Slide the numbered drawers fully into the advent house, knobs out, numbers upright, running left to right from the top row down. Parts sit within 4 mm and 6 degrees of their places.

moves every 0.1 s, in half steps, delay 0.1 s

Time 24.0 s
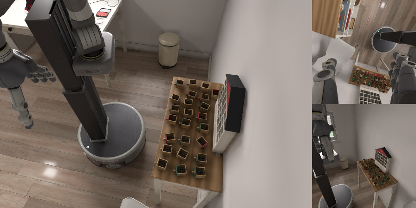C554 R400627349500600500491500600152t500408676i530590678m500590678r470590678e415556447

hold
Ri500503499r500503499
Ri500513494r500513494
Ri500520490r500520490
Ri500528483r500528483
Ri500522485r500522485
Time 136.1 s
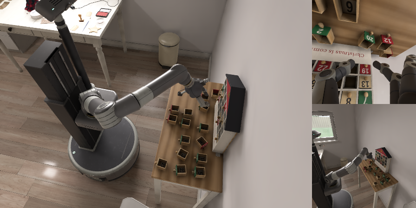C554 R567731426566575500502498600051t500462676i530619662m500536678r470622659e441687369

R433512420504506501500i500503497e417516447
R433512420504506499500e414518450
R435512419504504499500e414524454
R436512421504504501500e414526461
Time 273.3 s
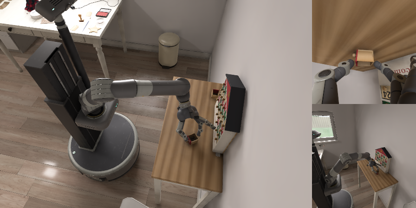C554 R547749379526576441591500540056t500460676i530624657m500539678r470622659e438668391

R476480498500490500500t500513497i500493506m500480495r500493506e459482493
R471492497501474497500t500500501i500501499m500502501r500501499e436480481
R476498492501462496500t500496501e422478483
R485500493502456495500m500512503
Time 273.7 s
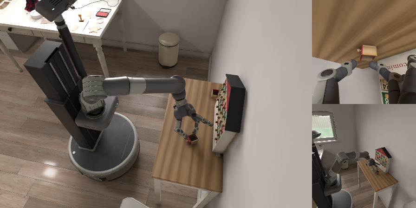C554 R542744378532576444587499549033t500468674i530620661m500524675r470620661e429664390

R491502493502454495500r500502498
R494502489502450495500
R497502491505444496500e425536423
R498502488505440496500e429552415
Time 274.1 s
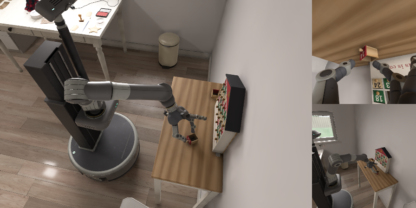C554 R540744377553575460564496577050t500462676i530625657m500536678r470625657e412663383

R501500485506444494500e440562415
R502500487507448495500e453578411
R501502485505448496500e465594408
R502502487505450496500e478604414
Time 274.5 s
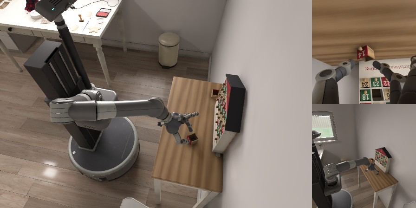C554 R540744375566574489526492596050t500462676i530625657m500536678r470625657e399676364

R502502489508450497500
R504504488506450500500
R505504490506450500500
R506502492506450500500
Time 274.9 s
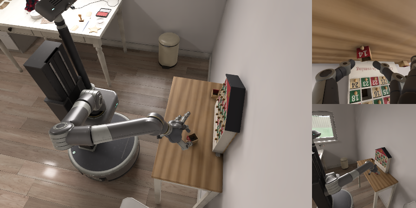C554 R540744373566573518487488598050t500462676i530625657m500536678r470625657e397698348

R506502492506452498500
R505502496504462499500
R503500497502474499500
hold
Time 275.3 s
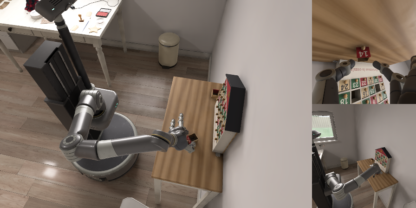C554 R541744372556571542454484587050t500462676i530625657m500536678r470625657e405712342

R500500500501498502500
hold
hold
R501504502493502498500
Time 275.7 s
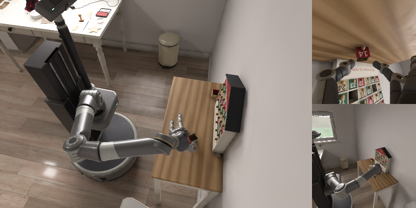C554 R541744372553571546450483585050t500462676i530625657m500536678r470625657e407713342

R502510506485502499500
R500516506481504500500
R502522506481504500500
R501522504e498498501
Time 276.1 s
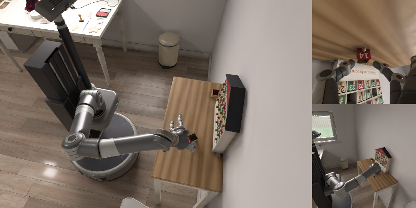C554 R541746373554575538451491587050t500462676i530625657m500536678r470625657e406709343

R501522502t500504500m500496500
R500516500498500501500t500505500m500495500
Rm500495500
R500500500t500505500m500495500
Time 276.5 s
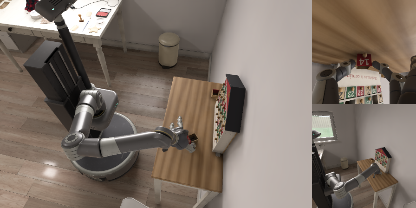C554 R542751373555577534452496587045t500464676i530625657m500533678r470625657e406710343

R499502498t500501500m500499500
Rt500502499i500497503m500495498r500497503
Rt500502499i500494505m500494498r500493506
Rt500504499i500493506m500494498r500493506
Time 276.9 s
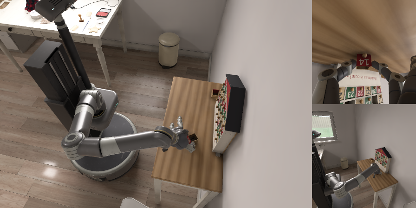C554 R542751373555577534452496588042t500466676i530624657m500531678r470625657e406709344

Ri500492506m500495499r500493506
R500498500i500492506r500493505
R501484502i500492506
R502470506500502500500i500493505r500498502
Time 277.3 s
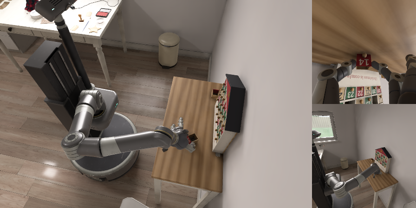C554 R542751373555577534452496588041t500467676i530615664m500531678r470616664e406709344

R510460522502506499500r500496502
R521454539502512499500
R532452559499516498500r500497502
R539452573499520498500r500498501e532448531
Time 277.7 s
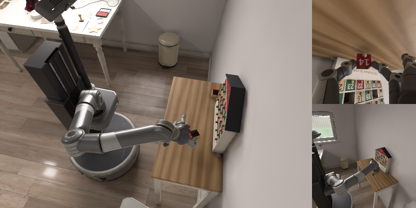C554 R544743377556576532456495590041t500467676i530609669m500531678r470610668e408704346

R541454579499522498500e537444538
R542454581499522498500e538440546
R541452579499522498500e540438552
R542452576499522498500e542440557
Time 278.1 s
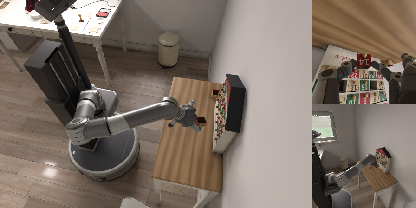C554 R553732394561576522472496596041t500467676i530609669m500531678r470608669e416691355

R543452578501522497500
R543454578501522496500
R538458569499520496500
R535466556499516498500
